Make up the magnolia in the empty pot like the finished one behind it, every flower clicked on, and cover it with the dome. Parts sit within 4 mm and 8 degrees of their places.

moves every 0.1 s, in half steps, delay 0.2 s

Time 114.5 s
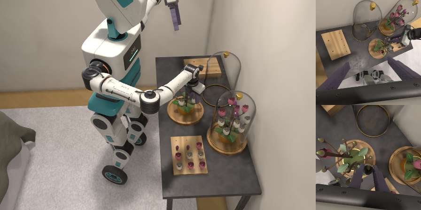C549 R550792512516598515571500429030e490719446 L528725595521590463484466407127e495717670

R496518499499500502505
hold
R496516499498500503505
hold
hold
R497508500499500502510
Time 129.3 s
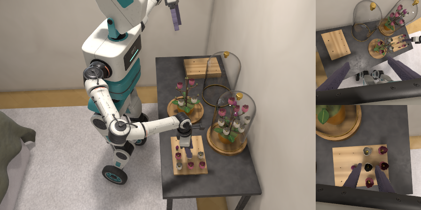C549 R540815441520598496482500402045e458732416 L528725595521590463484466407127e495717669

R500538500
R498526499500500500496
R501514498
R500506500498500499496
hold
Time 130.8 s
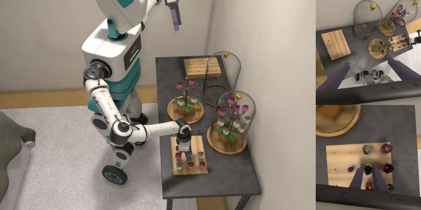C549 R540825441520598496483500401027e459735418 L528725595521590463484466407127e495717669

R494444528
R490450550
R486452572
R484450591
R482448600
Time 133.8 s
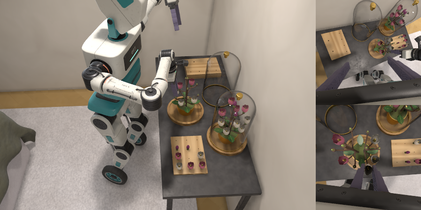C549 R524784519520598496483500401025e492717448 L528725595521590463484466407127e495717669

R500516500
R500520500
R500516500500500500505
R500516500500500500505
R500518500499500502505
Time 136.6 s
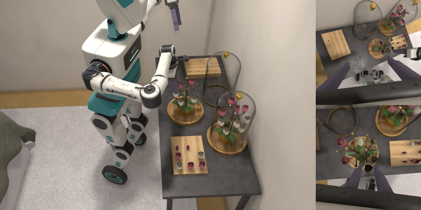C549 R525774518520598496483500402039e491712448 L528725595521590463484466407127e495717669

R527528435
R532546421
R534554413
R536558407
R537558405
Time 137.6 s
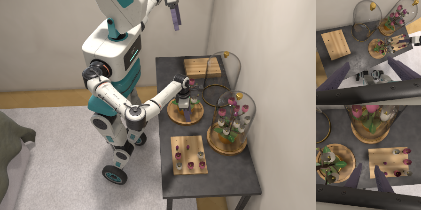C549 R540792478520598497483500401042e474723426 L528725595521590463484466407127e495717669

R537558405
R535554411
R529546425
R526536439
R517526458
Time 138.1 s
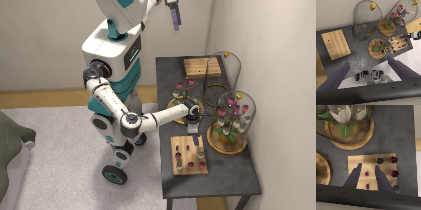C549 R550808452520598496483500401045e470730423 L528725595521590463484466407127e495717669

R512514474
R506506489
hold
hold
hold
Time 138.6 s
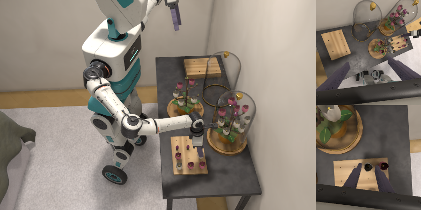C549 R555815441520598496483500401045e470733424 L528725595521590463484466407127e495717669

hold
R500510500
R500520500500502500497
R500536500
R500542500
R500538500
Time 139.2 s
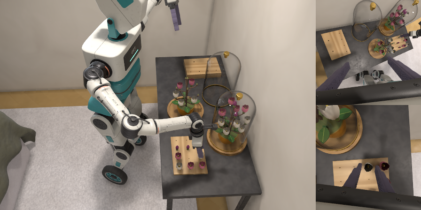C549 R554817441520598496482500402045e470734425 L528725595521590463484466407127e495717669

R501526498500500500496
R500516500
R500508500500500500496
hold
R500500500498500499496
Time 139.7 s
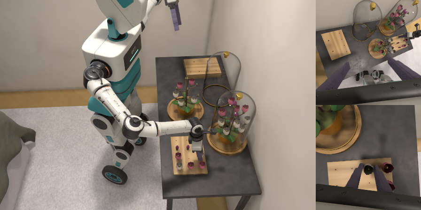C549 R555825441520598496482500402038e471738426 L528725595521590463484466407127e495717669

hold
R500500500500500500496
hold
R500500500501498498496
hold
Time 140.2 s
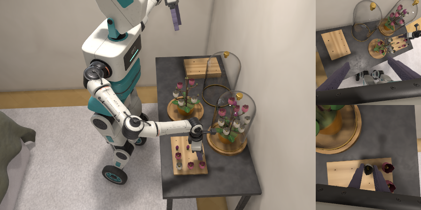C549 R555825441520598496482499402030e471739426 L528725595521590463484466407127e495717669

R500500500500500500496
R500498500
R500488500500500500496
R500474500500500500505
R500456503
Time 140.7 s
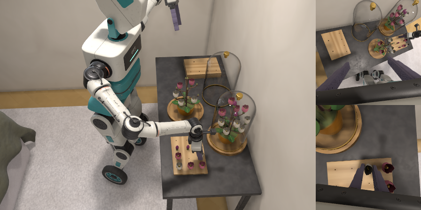C549 R555825441521598496482500402026e471739426 L528725595521590463484466407127e495717669

R498444509502500501505
R501442528
R501446551
R502446574
R501444591499500502500
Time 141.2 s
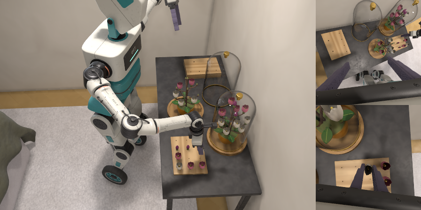C549 R555813444521598497483500402024e470733424 L528725595521590463484466407127e495717669

R501440598
R502438600e539464532
R502440600
R501440601
R501438601
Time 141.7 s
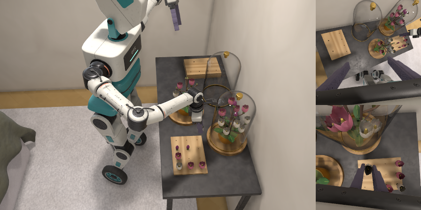C549 R555797468521598496482500402024e478726430 L528725595521591463484466407127e495718669

R502438600
R502440600
R502440597
R501444591
R503450582
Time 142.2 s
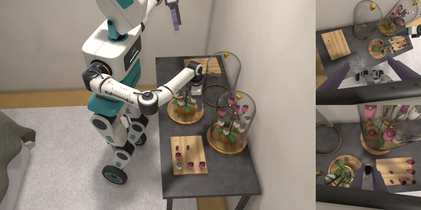C549 R555780496520598496482499402024e489717445 L528725595521591463484466407127e496718669

R502464567
R501480548
R500506530
R501526516
R501534506
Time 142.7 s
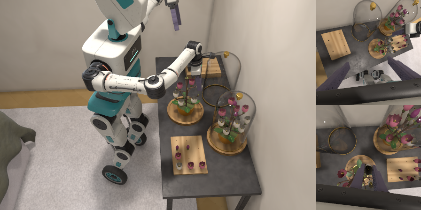C549 R556769516520598496482499402024e496710460 L528725595521591463484466407127e496718669

R500528500
R500516500
hold
hold
hold
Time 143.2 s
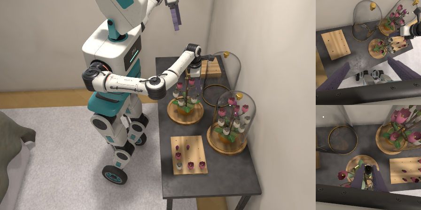C549 R556775518520598496482500402024e497714461 L528725595521590463484466407127e496718669

R501506498
R501512498
R501516498
R501518498
R500516500
R500516500
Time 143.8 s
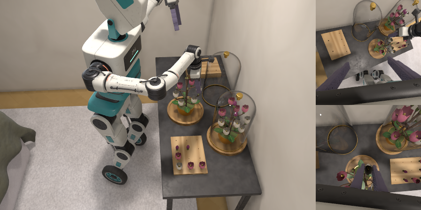C549 R556778518520598496483500402024e497715461 L528725595521590463484466407127e496718669

R500516500
R498518499
R500516500500500500505
R498516499500500500505
R497516500499500502505
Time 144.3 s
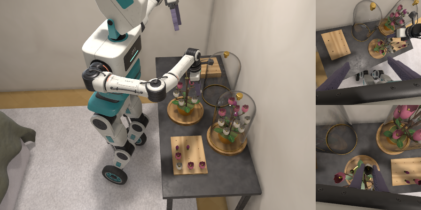C549 R556782518521598496483500402027e497717461 L528725595521590463484466407127e496718669

R496514499500500503505
R496514499500500503505
R496514499500500503505
R496514499499500504505
hold
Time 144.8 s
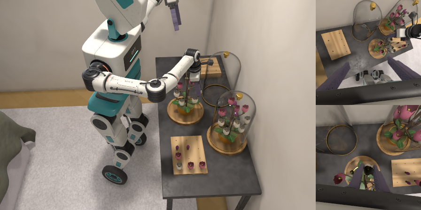C549 R556782518522597497482501402031e497717460 L528725595521590463484466407127e496718669

R496514499498500503505
hold
R496514499500500503500
hold
hold
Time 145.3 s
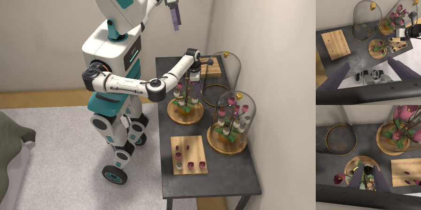C549 R556782518522597496482500402032e497717461 L528725595521590463484466407127e496718669

R497514500498500506500
R502514501
R502518501
R500520500500500503500
R499524502
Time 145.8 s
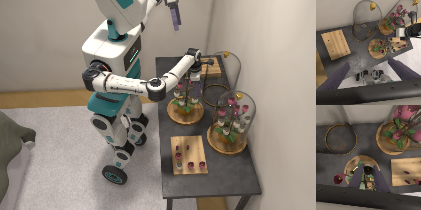C549 R557782518520598496482499402032e497717462 L528725595521590463484466407127e496718669

R497524500
hold
hold
R497512500499500504510
R498502499499500504507
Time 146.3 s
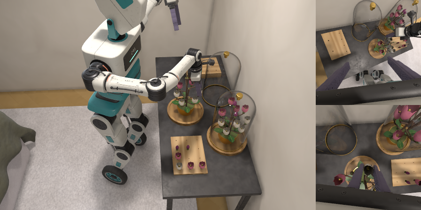C549 R557782518520598496482500402032e497717462 L528725595521590463484466407127e496718669

R500498500499498502500
hold
hold
hold
hold
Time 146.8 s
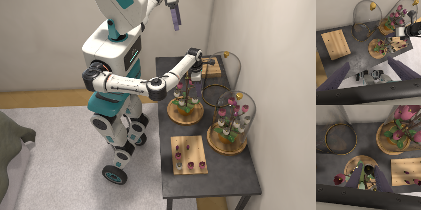C549 R557782518519598495483499402039e497717463 L528725595521590463484466407127e496718669

hold
R500488500501500498500
R500474500502500497500
R500452500
R500436500
R496434492
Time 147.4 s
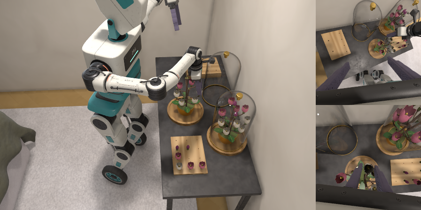C549 R557778518520598496483500402039e497715462 L528725595521590463484466407127e496718669

R490444480500502500500
R481468458500506500500
R476494439500508500503
R466518419500510500500
R460534404499510502500
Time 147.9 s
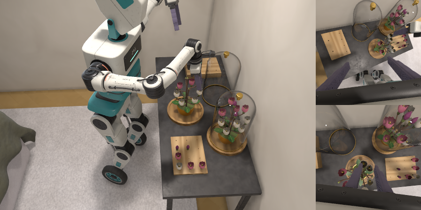C549 R554765512521598496480500402039e495708458 L528725595521590463484466407127e496718669

R458548400499512502500
R458556403499512502500
R458562406500512500500
R458562406500512500500
R461564405500512503500
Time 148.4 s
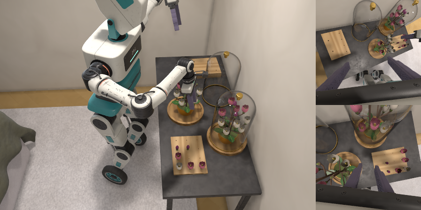C549 R543776486520598493470500405042e482714435 L528725595521590463484466407127e496718669

R463566407500512503503
R463570409499512502500
R465572413500512500500
R467574417500512500500
R468574423498512499504
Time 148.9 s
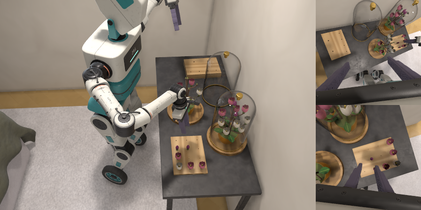C549 R533795460519598492459500409042e464723419 L528725595521590463484466407127e496718669

R472568434498510499500
R477554448500508500500
R485538464499506502500
R491524478
R497510490
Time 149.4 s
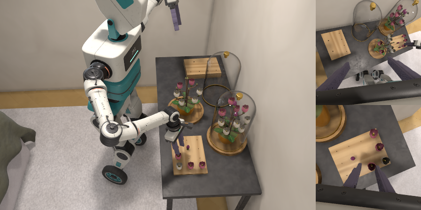C549 R525812442518598490451500413046e450730412 L528725595521590463484466407127e496718669

R500502497
hold
R500500500
R500502500
R500510500
R500520500500502500496
R498534499
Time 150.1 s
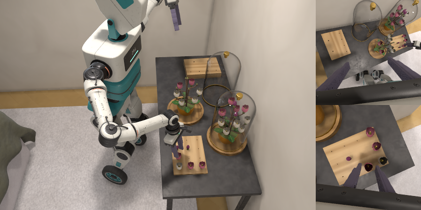C549 R525815440518598489450499413046e449731412 L528725595521590463484466407127e496718669

R498544499
R501538498
R501526498501498498496
R500514500501498498496
R498508499500500500496
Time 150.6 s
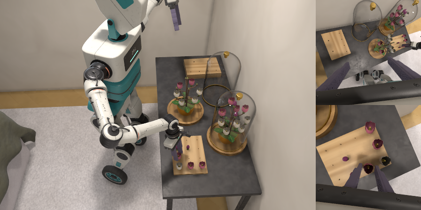C549 R524823440518598489449499414042e450735413 L528725595521590463484466407127e496718669

R500502500500502500496
R500500500500500500496
R500500500500500500496
hold
R500500500500500500496
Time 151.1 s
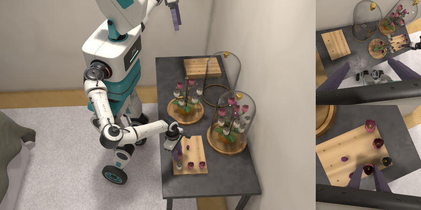C549 R524826440518598490450500413033e449736413 L528725595521590463484466407127e496718669

hold
R500498500500500500496
R500488500
R500476500500500500496
R500456503500500500505
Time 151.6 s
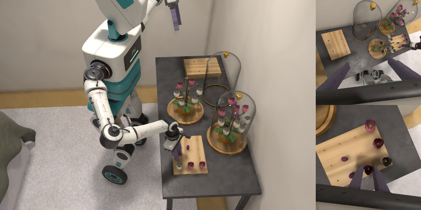C549 R524825440518598489450500414028e449736413 L528725595521590463484466407127e496718669

R500442507500498500500
R501436526500490500505e502470497
R501436548500480500500e516468502
R503432570499474502500e524474505
R502428584500470503500e533474510
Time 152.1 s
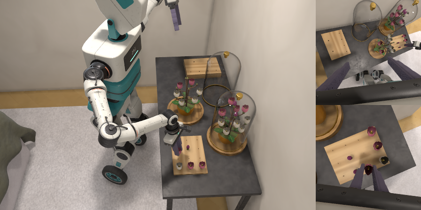C549 R524813442519598490453500412025e448731412 L528725595521590463484466407127e496718669

R502428590502466501505 Le499498502
R502434594500466500500
R502436600500466500500
R501442601502466501500
R502442600502466501500
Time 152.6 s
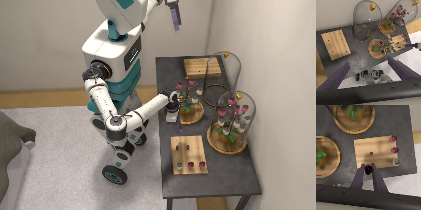C549 R525794465521598495480500402024e458722415 L528725595521590463484466407127e496718669

R501444601500466500500
R502444604500468500500
R502446604500468500500
R502450604502466501500
R500456606503466500500
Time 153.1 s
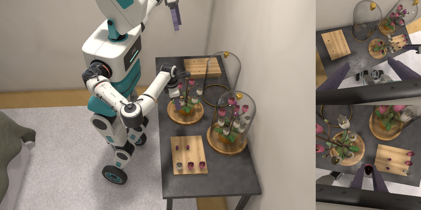C549 R525778493521598502512499401024e474714427 L528725595521591463484466407127e496718669

R502464604501468498500
R502474597501472498500
R501484581500476500500
R501496561500480500500
R501516536503488500500
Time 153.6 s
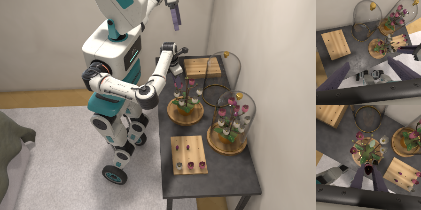C549 R525767521519598508541499409024e488708445 L528725595521591463484466407127e496718669

R500534517
R500536507
R500526503
R500514500
R500506500500500500505
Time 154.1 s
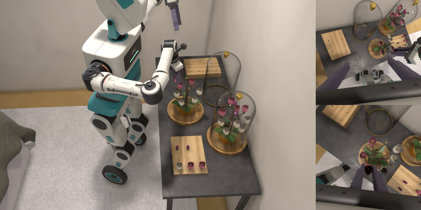C549 R525771531518598511550500413025e493711452 L528725595521591463484466407127e496718669

R501500498500500500505
R500500500500500500505
R500500500500500500505
R500500500500500500505
R500500500500500500505
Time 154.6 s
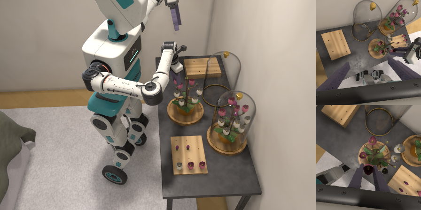C549 R525773531518598511550500413031e493712452 L528725595521590463484466407127e496718669

R500500500500500500505
hold
R500500500500500500505
R500502500
R501510498
R501516498
R500516500500500500505
R500516500
R500518500
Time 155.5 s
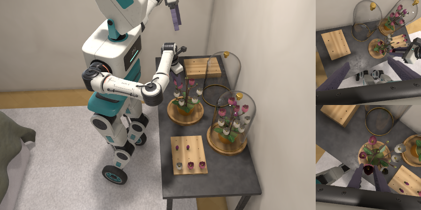C549 R526775531518598511550500413033e493713451 L528725595521590463484466407127e496718669

R500516500
R500516500
R500514500
R501518498
R503518500
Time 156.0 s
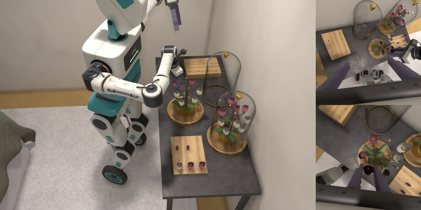C549 R525779531518598511550500413033e493715451 L528725595521590463484466407127e496718669

R503518500
hold
hold
R503508500500500500510
R500500500500500500507
R500498500
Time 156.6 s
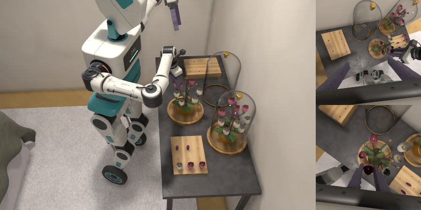C549 R525780531519598511550500413033e493715451 L528725595521590463484466407127e496718669

hold
hold
hold
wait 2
R500488500
R500474500
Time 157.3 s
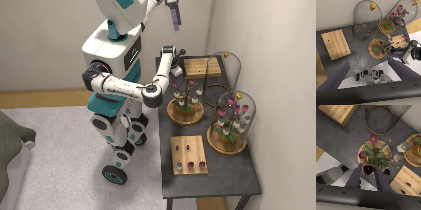C549 R525779531519598511550500413040e493715451 L528725595521590463484466407127e496718669

R500452500
R499438494
R498444479499502502500
R500458460499506502500
R502474431500510500500
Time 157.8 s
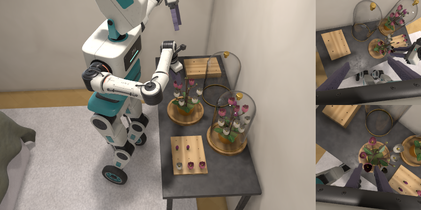C549 R525770530519598511550500413040e492710451 L528725595521590463484466407127e496718669

R501486406500514500500
R498500390500516500500
R498514383500518500503
R501528383499518502500
R501540386499518502500
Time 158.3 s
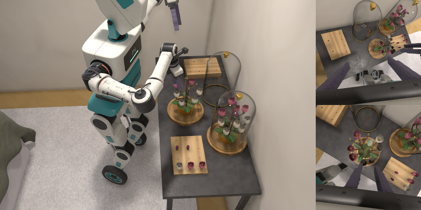C549 R525763510520598509541500409040e482709436 L528725595521590463484466407127e496718669

R499550389499518502500
R498552390498518499500e429522451
R499552392498518499500
R500552390500518500500
R501558393499518502500
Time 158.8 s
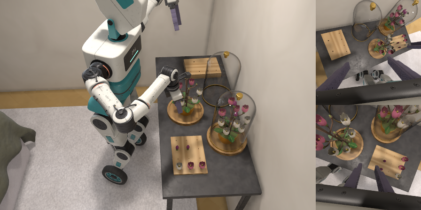C549 R525774478520598505524500403043e462717418 L528725595521590463484466407127e496718669

R500564397497518500503
R499570402498518499500
R500574404500518500500
R500580410500516500500
R500580417498516499500
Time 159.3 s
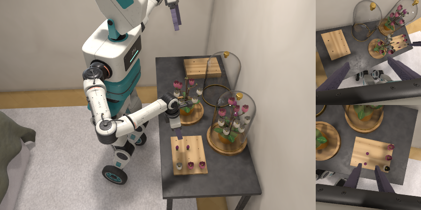C549 R525791450521598502508500400046e446724411 L528725595521590463484466407127e496718669

R500570430498514499500
R499558444498512499500
R499540462498510499500
R500524477
R501510488
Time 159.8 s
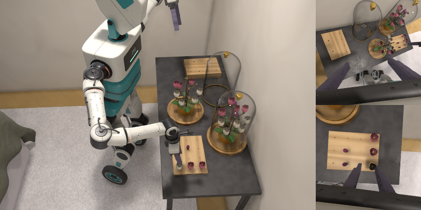C549 R525811429521598499494500400046e440731410 L528725595521590463484466407127e496718669

hold
R500500500
hold
hold
R500508500
R500520500500502500496
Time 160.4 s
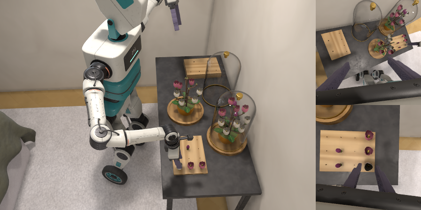C549 R525815425521598498491500400046e439732410 L528725595521590463484466407127e496718669

R502536501
R502544501
R501538498e512508504
R501526498500500500496
R502514501
